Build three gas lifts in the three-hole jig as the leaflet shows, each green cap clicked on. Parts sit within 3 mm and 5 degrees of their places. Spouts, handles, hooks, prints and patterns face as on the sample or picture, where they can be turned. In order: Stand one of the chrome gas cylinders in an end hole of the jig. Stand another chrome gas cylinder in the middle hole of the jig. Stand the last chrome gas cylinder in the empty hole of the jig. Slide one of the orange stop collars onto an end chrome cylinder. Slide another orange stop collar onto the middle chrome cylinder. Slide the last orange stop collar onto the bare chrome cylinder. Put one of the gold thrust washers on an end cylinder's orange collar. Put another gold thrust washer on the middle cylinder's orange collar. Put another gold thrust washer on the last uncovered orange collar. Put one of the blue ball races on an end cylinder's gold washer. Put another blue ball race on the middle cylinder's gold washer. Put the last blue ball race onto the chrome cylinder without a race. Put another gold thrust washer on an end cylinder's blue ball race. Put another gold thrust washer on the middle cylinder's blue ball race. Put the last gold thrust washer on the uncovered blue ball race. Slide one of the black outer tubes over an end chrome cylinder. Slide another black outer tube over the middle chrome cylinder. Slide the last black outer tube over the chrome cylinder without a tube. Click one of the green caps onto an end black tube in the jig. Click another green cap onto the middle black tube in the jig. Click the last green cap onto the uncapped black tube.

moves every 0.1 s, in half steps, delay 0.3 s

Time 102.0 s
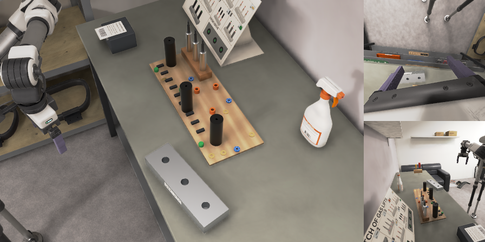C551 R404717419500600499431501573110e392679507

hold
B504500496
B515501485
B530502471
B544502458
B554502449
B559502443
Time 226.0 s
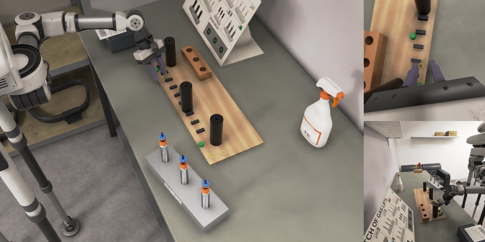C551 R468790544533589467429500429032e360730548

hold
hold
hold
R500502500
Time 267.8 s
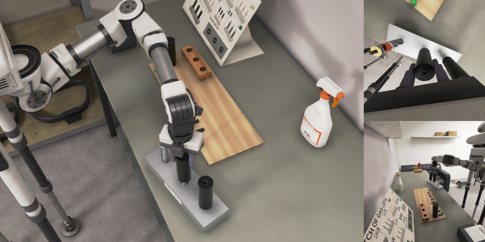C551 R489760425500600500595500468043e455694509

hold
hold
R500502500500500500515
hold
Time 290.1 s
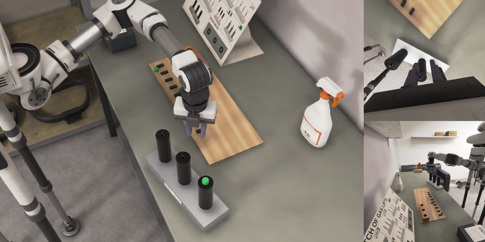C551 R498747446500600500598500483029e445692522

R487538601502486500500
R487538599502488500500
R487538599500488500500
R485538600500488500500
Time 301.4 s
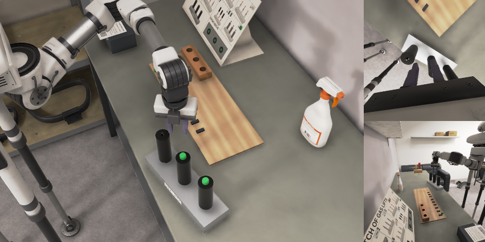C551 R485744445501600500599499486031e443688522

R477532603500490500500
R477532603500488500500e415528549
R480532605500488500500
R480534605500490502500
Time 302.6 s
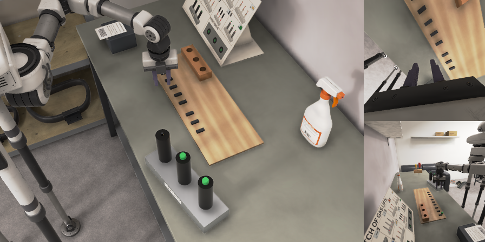C551 R471766515500600499599500511031e387705551

R481542600500490500500
R481546600500490500500
R482550596502492500500
R482558586502494500500
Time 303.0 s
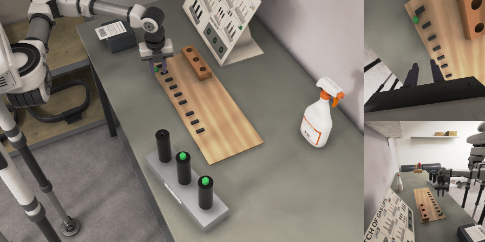C551 R467773534500600500598500518031e379708552

R487558570
R493552542
R496538519
R499518504
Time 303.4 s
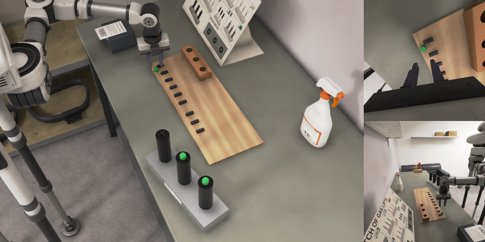C551 R462786556500600500597500523031e372715551

hold
hold
hold
hold
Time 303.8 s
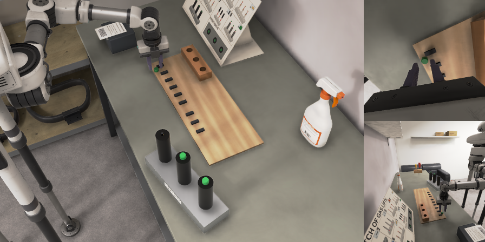C551 R462791558500600500597500523031e372718551

R502510502
R503520503
R503522503
R502518502
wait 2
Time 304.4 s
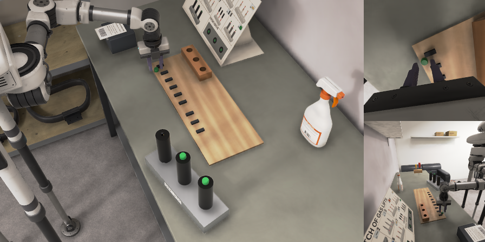C551 R462794559500600500597500523031e373719551

R500500500
hold
R500500500500500500470
hold
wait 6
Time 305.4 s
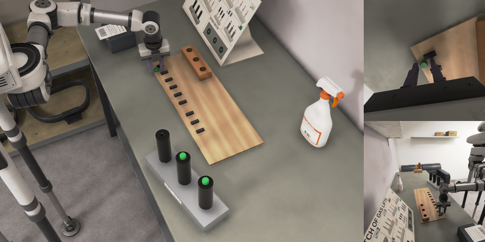C551 R462796559500600500597500523031e373720551

R500498500
R500484498
R500470492
R502462481
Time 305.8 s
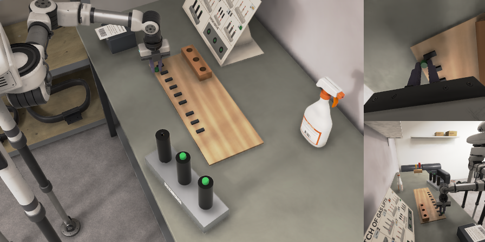C551 R462796559500600500597500523018e373720551

R502460471
R504452452498502500500
R506446433498506500500e504480501
R509442418500508500500
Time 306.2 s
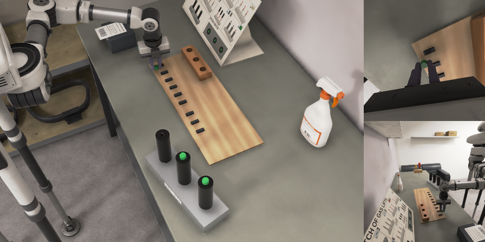C551 R463789556500600500597500523018e373716551

R509442410500510500500
R508444404498512502500
R509448402498512500500
R511450401500512500500
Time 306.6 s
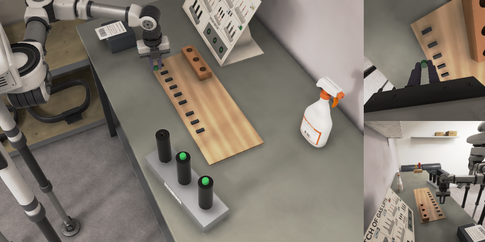C551 R464777541501600500598499519018e375710552

R509452400500512500500
R509454400498512500500
R511454399498512500500e558480494
R511454399500512500500e565476490
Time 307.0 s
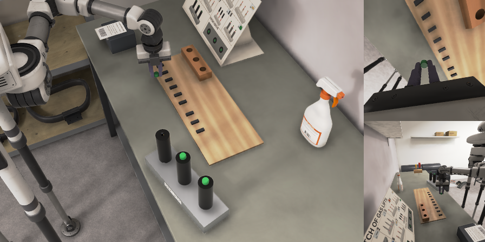C551 R466767523500600500599500511018e380705552

R510456397500512500500e571474487
R508456398500512500500
R510458397498514500500
R511460399498514500500
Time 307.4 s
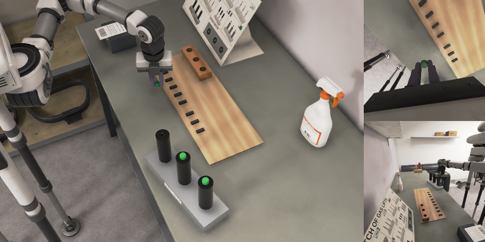C551 R469756498500600500600500501018e396698549

R510460397500512500500
R510462395500512500500
R512466395498512500500e587474448
R513474399498510500500e584480445
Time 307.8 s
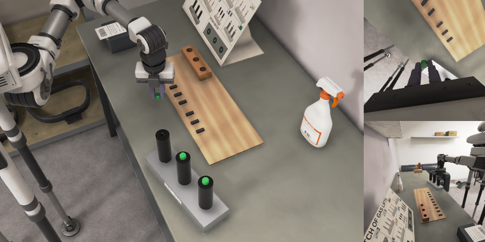C551 R471747476500600500600500491018e413690543

R510482406500508500500e576482445
R505500431
R504518460
R503516487
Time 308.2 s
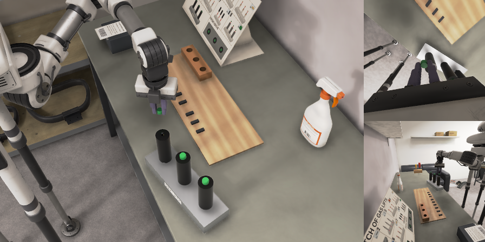C551 R473740454500600500599500483018e431685531

hold
R500500500
hold
hold
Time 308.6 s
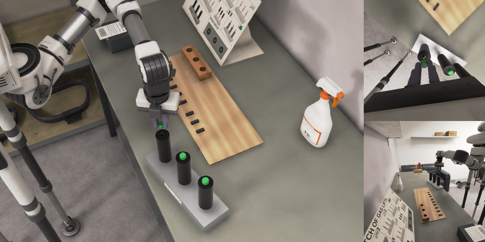C551 R474742446500600500598500482018e435685528

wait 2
R498518500
R498536500
R498542500
R498536500
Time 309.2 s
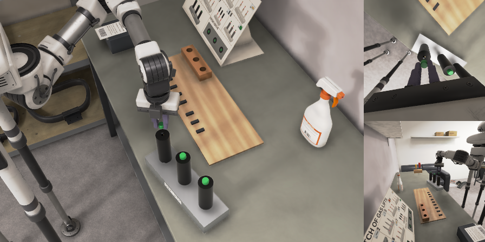C551 R474742446500600500598500482018e436685528

R500528500
R500522500
R500518500
R500516500
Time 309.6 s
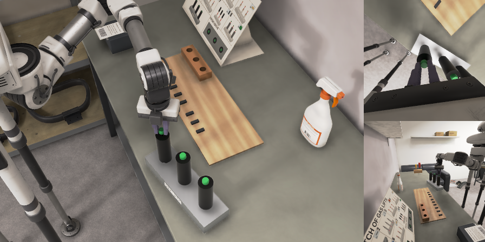C551 R473751446500600500598500482018e437689529

R500522500
R500528500
R500534500
R500538500
